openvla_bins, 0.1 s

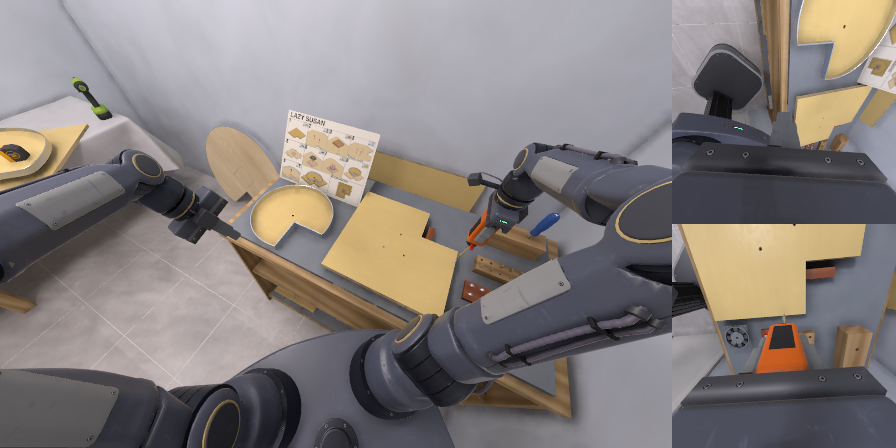R 394 21 606, -1 61 79, 47 -70 54, 42. L -251 25 550, 41 47 78, 52 -83 23, 0. Base. Head -14 52. Camera 739, 0 -62 -79

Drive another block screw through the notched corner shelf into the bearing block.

149 132 125 128 128 128 75 128 128 128 128 128 128 0 128 128 128 128 128
